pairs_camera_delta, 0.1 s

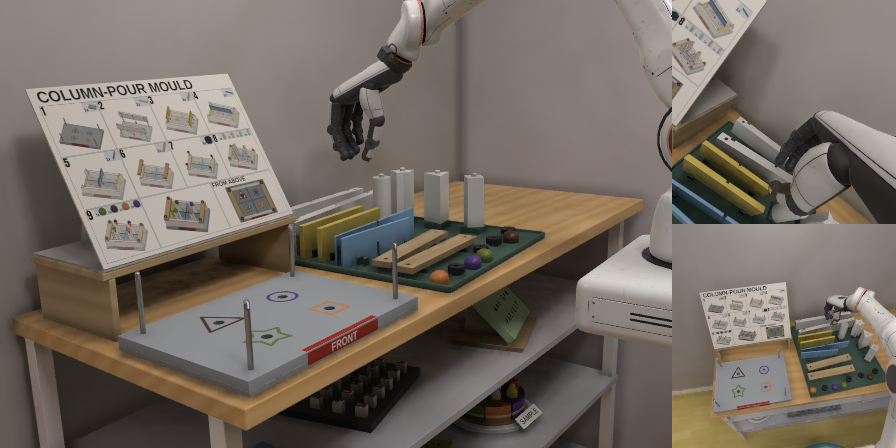R 42 -151 1580, 1 97 25, -83 -13 54, 28, tips 22 41 176, 30 90 178, 6 91 178, -18 92 173, -39 95 155. Base. Camera 426, -4 -97 -23

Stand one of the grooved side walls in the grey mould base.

position x=-19 y=+14 z=+27 rotation rx=+0.5 ry=-0.7 rz=+0.6 grip=-15 thumb thumb_x=+0 thumb_y=+2 thumb_z=+0 index index_x=+0 index_y=-1 index_z=+0 middle middle_x=+0 middle_y=-1 middle_z=+0 ring ring_x=+0 ring_y=+0 ring_z=+0 little little_x=+0 little_y=+0 little_z=+0
